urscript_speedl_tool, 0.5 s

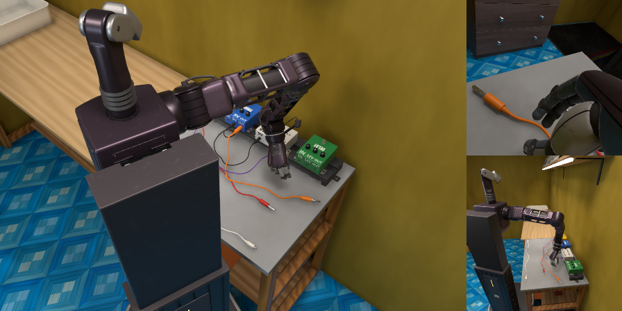R 185 1049 900, 34 94 3, -13 7 -99, 20, tips 13 23 105, 20 56 105, 6 56 105, -8 34 55, -18 33 50. Base. Camera 1136, 0 73 68, 100 0 0

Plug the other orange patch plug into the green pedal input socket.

speedl(in_tool([0.069, 0.072, 0.107, -0.17, -0.31, 0.22]), a=5)
rq_move(191)
set_thumb([0.000, 0.000, 0.000])
set_index([0.000, 0.000, 0.000])
set_middle([0.000, 0.000, 0.000])
set_ring([0.000, 0.000, 0.000])
set_little([0.000, 0.000, 0.000])
set_base([0.000, 0.000, 0.000])
